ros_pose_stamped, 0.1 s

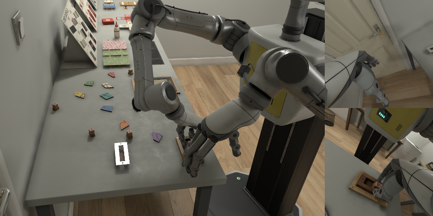R 419 18 42, -1 1 -100, -95 31 2, 12, tips 15 31 134, 16 69 135, 7 49 68, -11 46 60. L 551 308 264, 0 0 -100, -100 0 0, 104, tips 9 10 133, 25 -112 135, 6 -113 135, -11 -113 131. Base. Camera 875 701 705, -37 -75 -54, -91 42 4
right_pose: {position: {x: 0.4191, y: 0.0176, z: 0.0422}, orientation: {x: 0.588, y: -0.808, z: -0.009, w: 0.002}}
right_gripper: {position: 0.0121}
right_thumb: {thumb_x: 0.0153, thumb_y: 0.0306, thumb_z: 0.1340}
right_index: {index_x: 0.0163, index_y: 0.0692, index_z: 0.1353}
right_middle: {middle_x: 0.0075, middle_y: 0.0486, middle_z: 0.0677}
right_ring: {ring_x: -0.0113, ring_y: 0.0462, ring_z: 0.0604}
left_pose: {position: {x: 0.5512, y: 0.3082, z: 0.2641}, orientation: {x: 0.707, y: -0.707, z: 0.000, w: 0.002}}
left_gripper: {position: 0.1037}
left_thumb: {thumb_x: 0.0088, thumb_y: 0.0099, thumb_z: 0.1331}
left_index: {index_x: 0.0249, index_y: -0.1125, index_z: 0.1348}
left_middle: {middle_x: 0.0065, middle_y: -0.1126, middle_z: 0.1353}
left_ring: {ring_x: -0.0114, ring_y: -0.1132, ring_z: 0.1313}
base: {forward: 0.0000, left: 0.0000, turn_left: 0.000}

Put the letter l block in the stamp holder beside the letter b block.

right_pose: {position: {x: 0.4189, y: 0.0177, z: 0.0423}, orientation: {x: 0.588, y: -0.808, z: -0.009, w: 0.002}}
right_gripper: {position: 0.0133}
right_thumb: {thumb_x: 0.0150, thumb_y: 0.0298, thumb_z: 0.1340}
right_index: {index_x: 0.0163, index_y: 0.0711, index_z: 0.1353}
right_middle: {middle_x: 0.0070, middle_y: 0.0481, middle_z: 0.0727}
right_ring: {ring_x: -0.0113, ring_y: 0.0452, ring_z: 0.0649}
left_pose: {position: {x: 0.5511, y: 0.3082, z: 0.2641}, orientation: {x: 0.707, y: -0.707, z: 0.000, w: 0.001}}
